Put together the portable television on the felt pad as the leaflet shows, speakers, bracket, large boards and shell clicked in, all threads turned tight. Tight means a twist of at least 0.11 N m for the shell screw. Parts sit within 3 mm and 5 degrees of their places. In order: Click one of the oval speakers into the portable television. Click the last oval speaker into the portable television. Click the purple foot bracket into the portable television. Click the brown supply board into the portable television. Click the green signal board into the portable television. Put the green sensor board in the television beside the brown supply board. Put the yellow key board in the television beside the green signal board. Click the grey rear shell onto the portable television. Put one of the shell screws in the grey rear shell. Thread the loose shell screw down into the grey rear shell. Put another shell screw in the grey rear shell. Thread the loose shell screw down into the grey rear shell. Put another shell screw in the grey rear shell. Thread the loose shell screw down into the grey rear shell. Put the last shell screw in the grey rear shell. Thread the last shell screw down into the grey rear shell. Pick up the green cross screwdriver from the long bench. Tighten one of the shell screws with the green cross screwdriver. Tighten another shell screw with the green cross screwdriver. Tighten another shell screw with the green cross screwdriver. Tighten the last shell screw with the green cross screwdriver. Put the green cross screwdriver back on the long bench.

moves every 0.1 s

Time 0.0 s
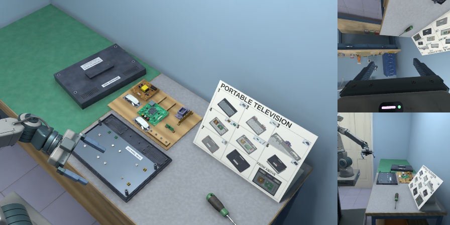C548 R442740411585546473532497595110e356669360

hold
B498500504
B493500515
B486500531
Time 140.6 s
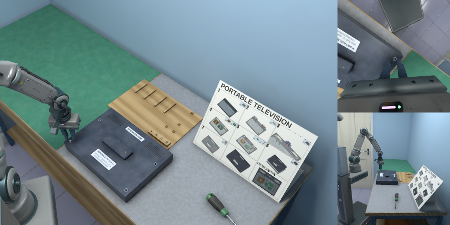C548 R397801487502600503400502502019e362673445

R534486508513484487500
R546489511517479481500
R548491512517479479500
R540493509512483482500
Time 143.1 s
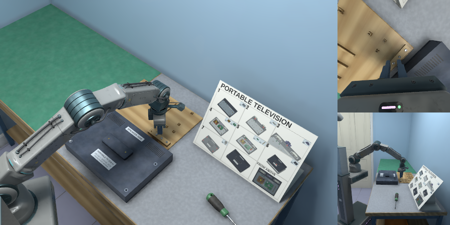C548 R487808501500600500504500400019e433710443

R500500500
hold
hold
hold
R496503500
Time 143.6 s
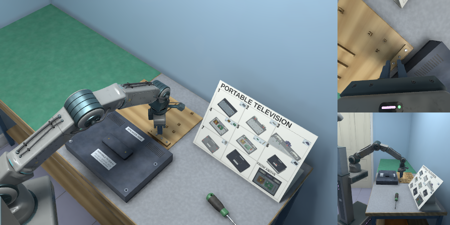C548 R487809501500600500504500400019e434710443

R492507501
R490512501500500499500
R491516500
R495514500
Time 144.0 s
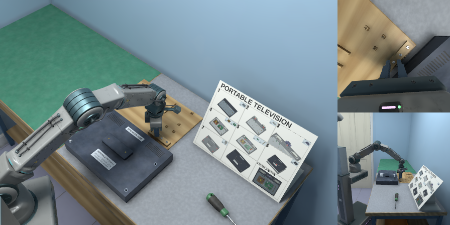C548 R484813501500600500504500400019e433710444

R498510500
R500505500
hold
hold
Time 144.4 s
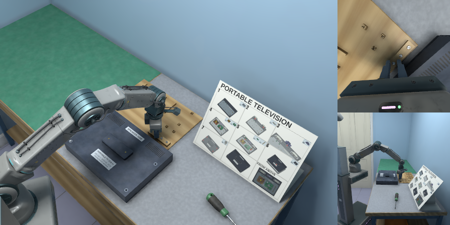C548 R483816501500600500504500400018e433711444

R500501500500500500482
hold
hold
hold
R500499500
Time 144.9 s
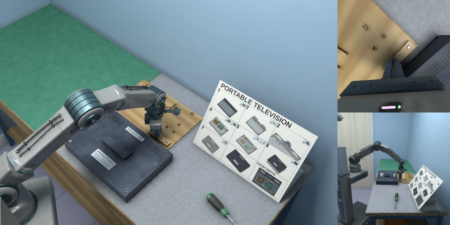C548 R484816501500600500504500400008e433711444

R500496500
R500491500
R500486500
R497482500500496500500
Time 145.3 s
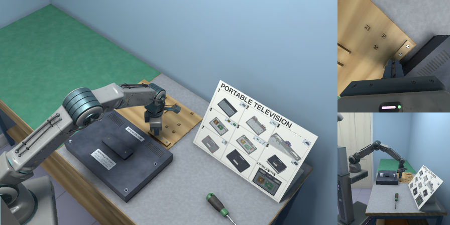C548 R484812501500600500504500400008e432710444

R493480501500489500500
R486480503500477500500
R479482505500464500500e496487488
R473483506499454501500e496487486
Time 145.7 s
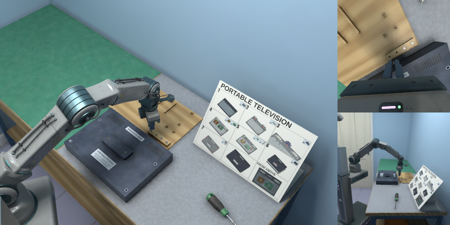C548 R477804502501600500542500409008e430704441

R469484506499448501500e495487487
R467486507500445501500e495488488
R467490507500444500500e496490489
R467494507500444500500e498494490
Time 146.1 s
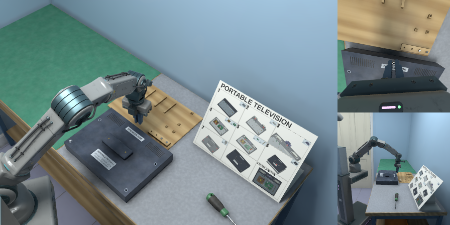C548 R464799505501600500593499465008e428699436

R467498507500445500500e501497492
R467499507500445501500e502499493
R467500507500444501500e503500494
R467501507500444500500e504502495
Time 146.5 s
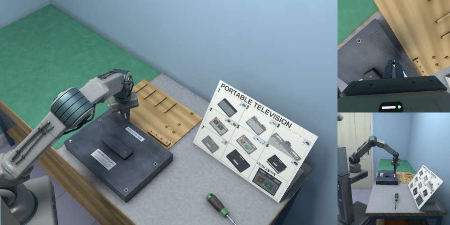C548 R450798508500600500591500542008e429698433

R467500507500445500500e505503496
R467500507500445500500e505505498
R467501507500444501500e506507499
R468502507500444500500e507509500
